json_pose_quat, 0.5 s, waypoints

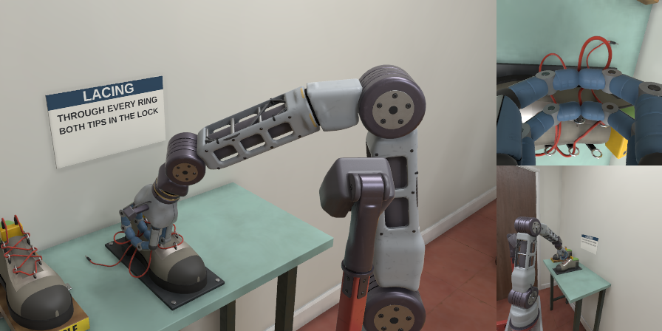R 688 392 111, 45 26 -85, 81 27 51, 0, tips 19 -6 131, 18 6 131, -18 8 131, -18 -6 131. Base. Camera -189 696 697, 76 -51 -41, -55 -84 2
{"arm": {"position": [0.688, 0.392, 0.111], "rotation": [0.113, 0.550, 0.790, 0.245], "gripper": 0.000, "thumb": [0.019, -0.006, 0.131], "index": [0.018, 0.006, 0.131], "middle": [-0.018, 0.008, 0.131], "ring": [-0.018, -0.006, 0.131]}, "base": [0.000, 0.000, 0.000]}

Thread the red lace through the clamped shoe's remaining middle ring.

{"arm": {"position": [0.692, 0.389, 0.105], "rotation": [0.190, 0.575, 0.778, 0.168], "thumb": [0.019, -0.002, 0.129], "index": [0.018, 0.000, 0.128], "middle": [-0.018, 0.002, 0.128], "ring": [-0.018, 0.000, 0.128]}}
